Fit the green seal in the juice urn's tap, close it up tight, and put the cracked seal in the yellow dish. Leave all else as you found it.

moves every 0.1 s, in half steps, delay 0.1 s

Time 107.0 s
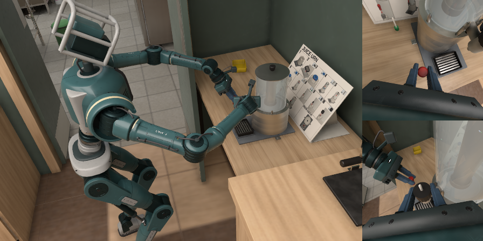C537 R549717562514550586599500485038e486691465 L541738588553582481467500406023e444686632

L497560507
L497540501
L500518500
L500506500
hold
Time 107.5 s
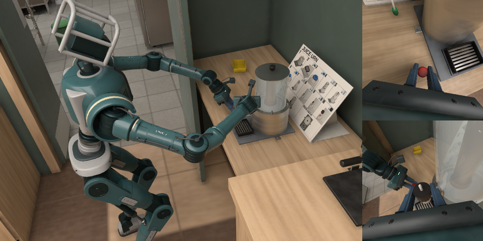C537 R549717562514550586599500485038e486692465 L540753591553582481467500406023e443693631

hold
hold
L500504500
L500508500
L500510500
L500508500
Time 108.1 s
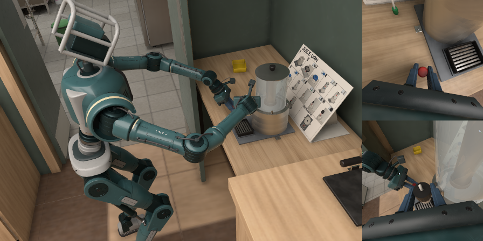C537 R549717562514550586599500485038e486692465 L540753591553582481467500406023e443693631

L500510500
L500510500
L498510499
L500500500
hold
